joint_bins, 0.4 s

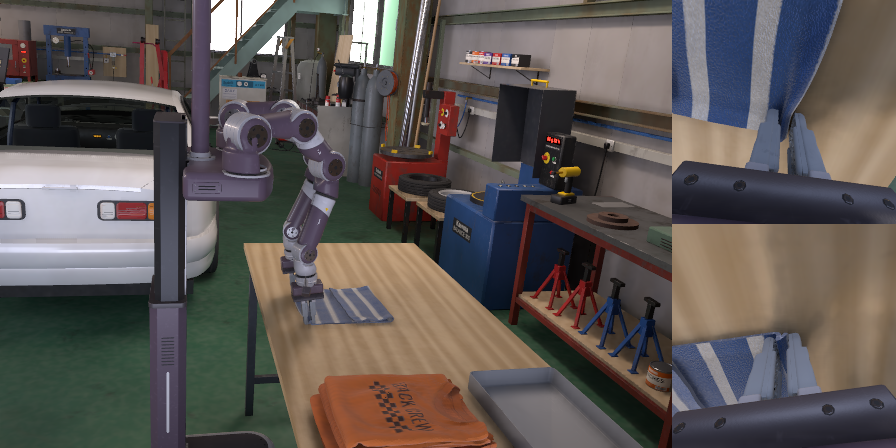R joints -23 83 41 76 6 -27 -72, 279 -106 834, 12 0 -99, -99 1 -12, 13. L joints -15 83 41 77 5 -29 100, 281 138 834, 12 1 -99, -99 1 -12, 14. Torso joints 998. Base. Camera -103 -1874 1654, 24 93 -27, 97 -22 7

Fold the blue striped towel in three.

126 128 129 128 133 124 126 19 127 128 129 128 130 123 127 24 128 128 128 128
